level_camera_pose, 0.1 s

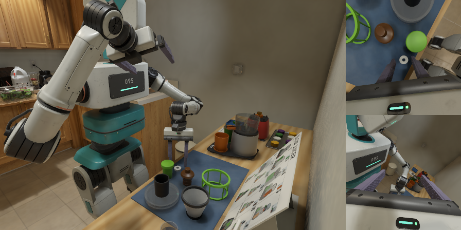R -70 48 655, 28 41 87, 94 -29 -17, 128. L 27 496 753, -1 99 -12, -100 0 6, 56. Base. Camera 531, 0 33 95, 100 -1 0
R483512414528541587594471483128 L507624438499599488400500506056 B500500500

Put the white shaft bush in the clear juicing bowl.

L507629438500599487400500506056
